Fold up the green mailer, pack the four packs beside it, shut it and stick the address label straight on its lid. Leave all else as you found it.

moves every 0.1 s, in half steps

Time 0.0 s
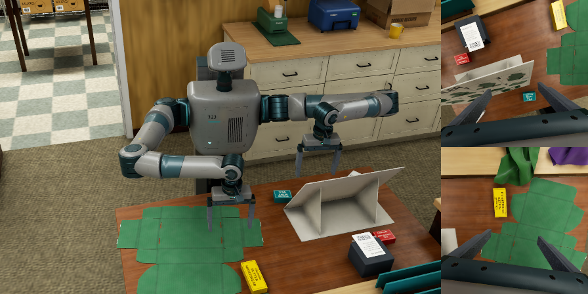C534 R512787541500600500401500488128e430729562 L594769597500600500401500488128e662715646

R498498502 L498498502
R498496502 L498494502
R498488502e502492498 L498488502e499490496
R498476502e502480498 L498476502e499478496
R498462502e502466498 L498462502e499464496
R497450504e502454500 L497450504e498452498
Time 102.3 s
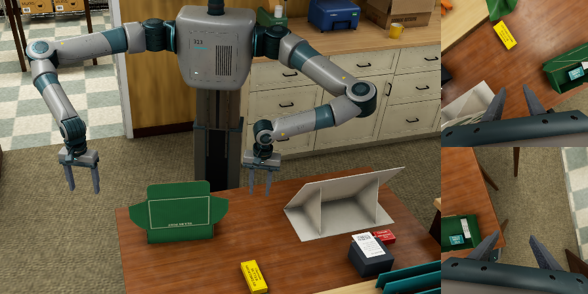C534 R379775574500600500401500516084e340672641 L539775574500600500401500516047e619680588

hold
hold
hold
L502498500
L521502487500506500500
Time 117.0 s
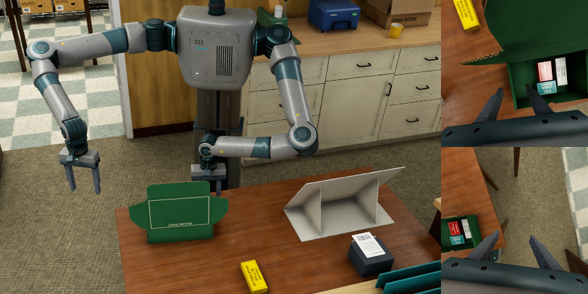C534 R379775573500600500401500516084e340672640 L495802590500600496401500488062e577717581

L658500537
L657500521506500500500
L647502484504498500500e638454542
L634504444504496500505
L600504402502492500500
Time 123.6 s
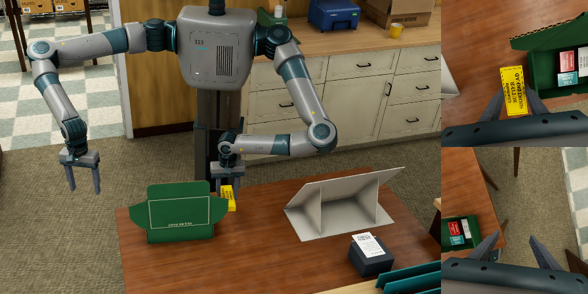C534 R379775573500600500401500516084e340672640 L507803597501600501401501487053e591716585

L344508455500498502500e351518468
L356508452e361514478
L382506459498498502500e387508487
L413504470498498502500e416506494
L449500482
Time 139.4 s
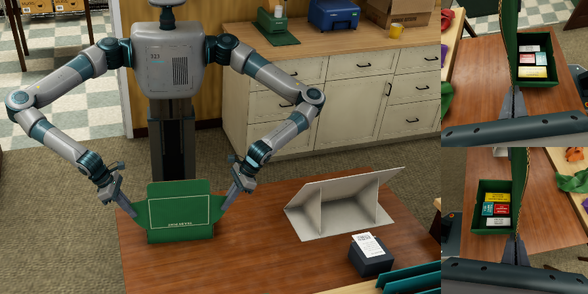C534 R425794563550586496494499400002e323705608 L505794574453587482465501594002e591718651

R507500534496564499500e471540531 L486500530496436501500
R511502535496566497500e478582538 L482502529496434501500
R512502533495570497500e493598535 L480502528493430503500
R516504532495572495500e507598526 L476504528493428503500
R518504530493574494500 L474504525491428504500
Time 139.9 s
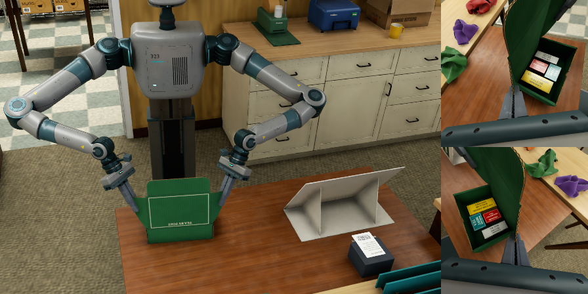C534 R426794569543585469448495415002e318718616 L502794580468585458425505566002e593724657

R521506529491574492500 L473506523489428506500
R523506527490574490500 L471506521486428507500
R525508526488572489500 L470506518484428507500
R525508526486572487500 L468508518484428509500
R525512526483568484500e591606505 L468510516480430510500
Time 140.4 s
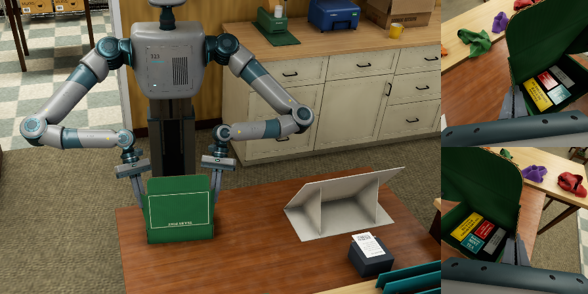C534 R431795575525578443411495454002e330739616 L496795584493579439402505518002e581744655

R525516526479566483500e595608514 L468514516473434511500
R521520525473556480500e586602528 L472518519467444510500
R517522526467544481500e566594538 L477522520463456509500
R509526524462528484500e541578547 L483524521458472504500
R505528524460516488500e522564552 L490528520457484501500
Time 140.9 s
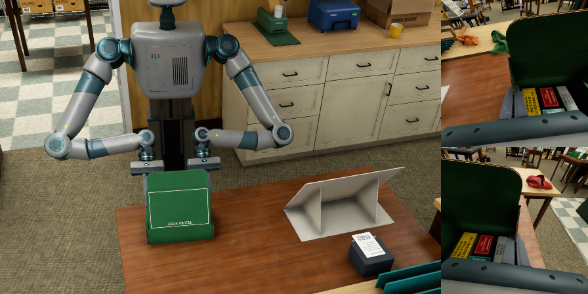C534 R435799579508562422400503492002e345759622 L491799587515563423402497479002e564764657

R502532521457508491500e507552553 L494530519456492497500
R498534518456502495500e500542549 L496532518455498493500
R496532518458498497500e497536542 L499532516457502491500
R495530515461496500500e497530536 L499528514461506490500
R498522512471496500500 L500522512471504492500
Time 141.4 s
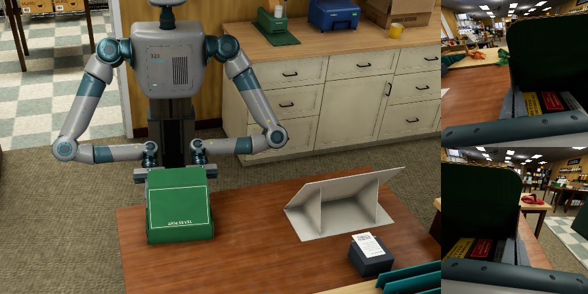C534 R435805582509535407400506492002e346768632 L490805590518535408402494479002e561772667

R498514508 L500512508483502494500
R499506506494498501500
R499502504
L500500502500500498514
hold
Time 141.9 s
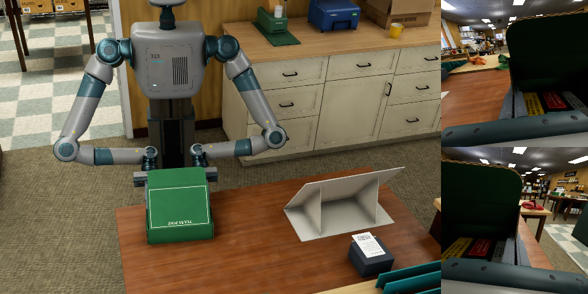C534 R434807583511527404401505490002e346770634 L491807591518527405402495480002e561774670

hold
L500498502500500500500
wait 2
L496490528500502500500
L493482554500502498500e505504517
L488474589500504498500e506510532
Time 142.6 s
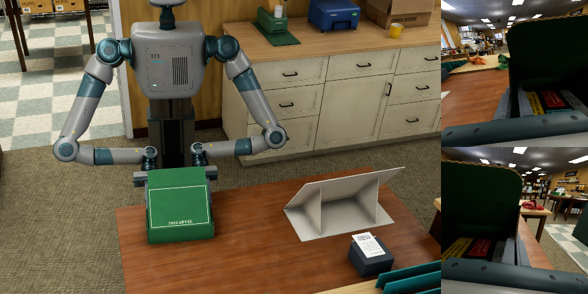C534 R435806583511527404401505490002e345770634 L490806594517528405402495481016e561774671

L491466604499506494500e513508537
L519454584499522484500e563468531
L554442546500540471500e623410519
L589436496500558459500e674342510
L605438465502568453506e689294515
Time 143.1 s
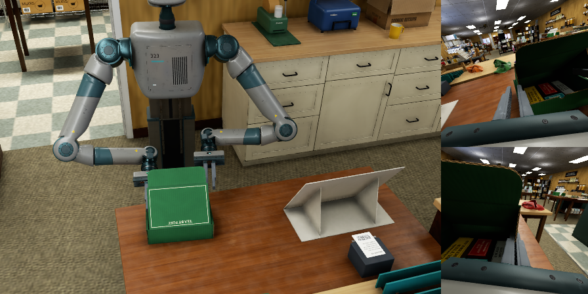C534 R434807583511527404401505490002e346770634 L495797608502527404400509500016e577764676

L598436443509572449500e672278526
L579436437515572446514e637290539
L539436439522564452500e588330520
L505440444525552458500e548370487
L478444448528544465510e518402455
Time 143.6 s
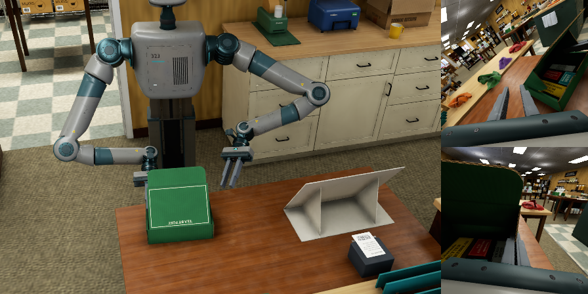C534 R435807583511527404401505490002e345770634 L509785595470543415420538547030e603725680

L459448451529536467500
L446452454531532468500
L435456458533528468500
L429458459536528467509
L420456463539528461500
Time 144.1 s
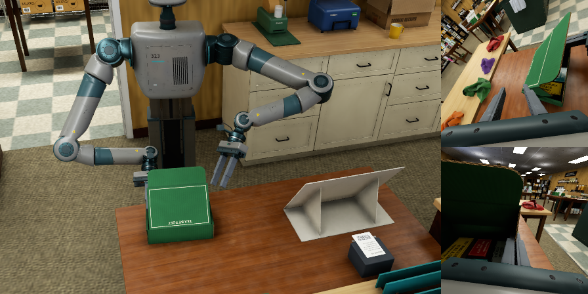C534 R435807583511527404401505490002e346770634 L499776585465567434443541572049e599706658

L411452467543528458510
L398452479547528451500e348358325
L385456494551526443500e322398332
L374464517553526442511e297436346
L368476536553524442500e272456361
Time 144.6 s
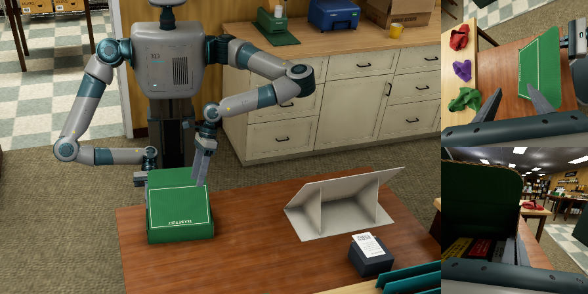C534 R435807583511527404401505490002e346770634 L481767580480590462469531590070e569682623

L387498550545520452510e299470397
L421526557527512469500
L458552557513506486509
L485564550503502496500
L496568540
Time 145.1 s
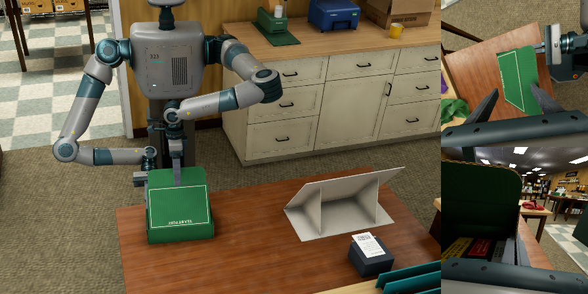C534 R434807583511527404401505490002e346770634 L462772590502599486486514598089e541681609

L498570530
L500576520
L500578510
L502572500496500499500
L504562491494500499500
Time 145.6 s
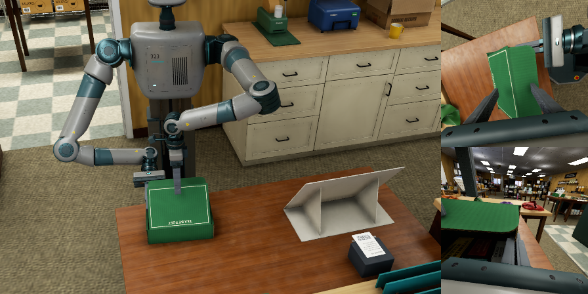C534 R434807583511526404401505490002e346770634 L461786594502599487486514598089e540692608

L505544487492500498493
hold
L503512495
hold
L502504498496500501471
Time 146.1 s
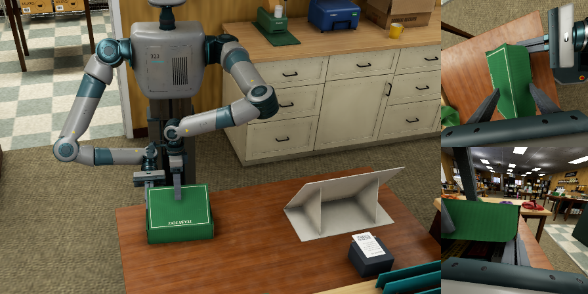C534 R434807583511527404401505490002e346770634 L461792592503599484486516598082e539695608

L502502498
L502500500498500502496
hold
R502498502502500498514
hold
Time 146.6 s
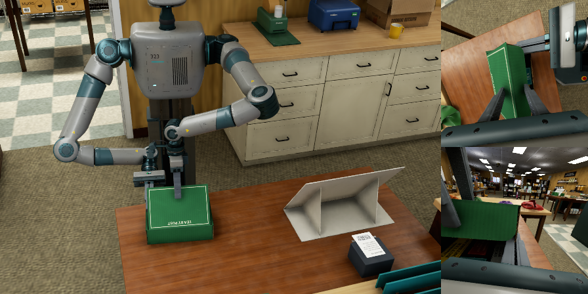C534 R434807583510527404401505491014e346770634 L462792592502598483486518597053e539696608

R502498502
R502498502500500500500
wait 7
R501492527
R497482554500498502500e497508516
R493472591499498504500
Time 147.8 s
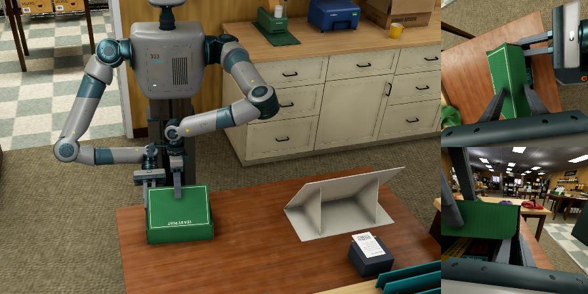C534 R434806585510528405401505491016e346771635 L462792592502598483486518597053e539696608

R482468605501496506500e476522554
R451480580512486521500e432488543
R415492535525472538500e383430510
R394506478536460552500e354366464
R396514440543452558500e360328436
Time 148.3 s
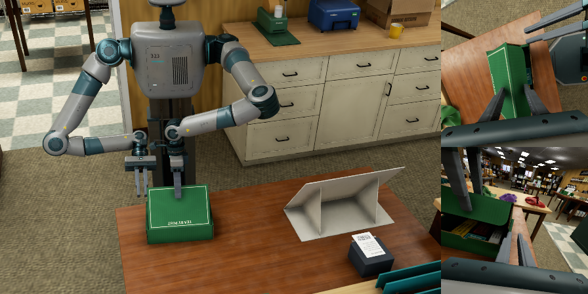C534 R423803598517541410403489477016e330764640 L462792592502598482486518597053e540696608

R433512410547450557500e401322416
R470506398549450551500e446332405
R511496390548450545500e494348392 L500500500500498500500
R531492388549450541500e528358385
R544488387547450538500e555364381
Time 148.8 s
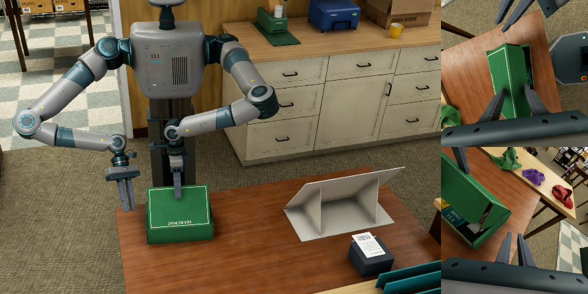C534 R416805577523574437427470438016e320731620 L462792592503598483486517597053e539695608

R546486389548452536500
R545484391546452536500
R551492402546450532500
R559502414545448528500
R573518433545444520500
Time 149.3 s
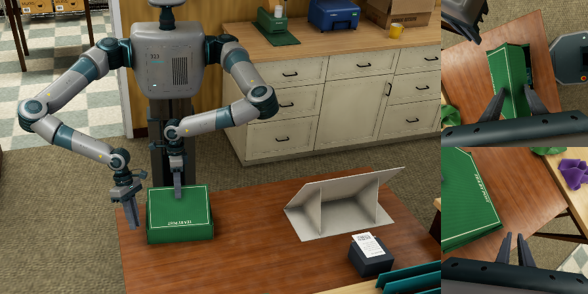C534 R426804555518594472462481410016e339708599 L462792592503598483486517597052e539695608

R590538461545438509500
R604558489545436499500
R616568514542438492500 L500500502
R616566530537446489500
R604546542524464491500
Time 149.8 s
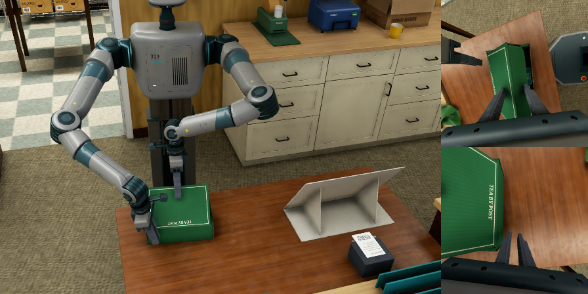C534 R445814550520598508500508400016e370716590 L462792592503598483486517597052e539695608

R582524546511480494500
R552506545e533512501
R524500542e506498499 L500502502498500500500
R506498530 L501510506490502498500
L502522511480502498500e488514498
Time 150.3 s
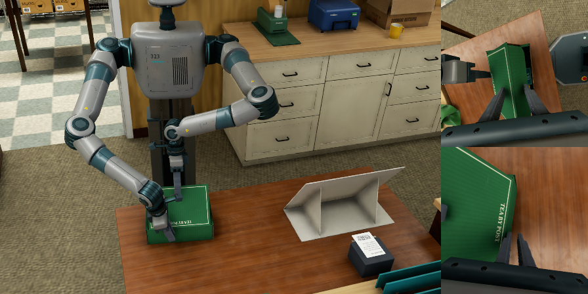C534 R458818559522596518513515402015e378720590 L462792592503598482486519597052e539696608

L503530513470502496500
L503534513466502495500
L501530513472500496500
hold
hold
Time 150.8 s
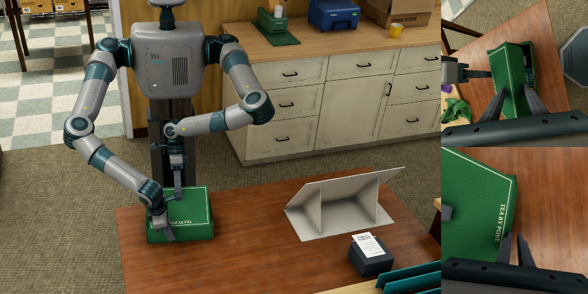C534 R458818560522596518513515402015e377720590 L462797594505593464488536592052e535701607

L502502500498500500500
hold
hold
R500498502500500500500 L500498502
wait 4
L501510504490500500500
L502520509480500498500
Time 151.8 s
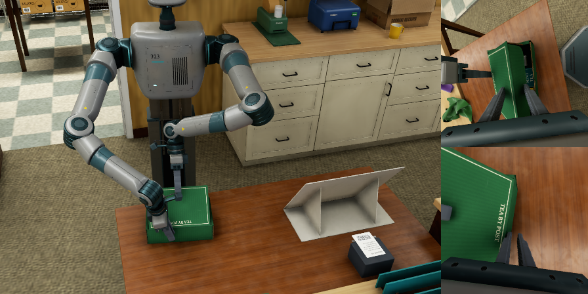C534 R458818560522596518513515402016e377720590 L462798595505592461488540591052e534701607

L502530511474500497500
L502530511472500496500
L502530509474500497500
L500526508480500498500
L500518512496498499500
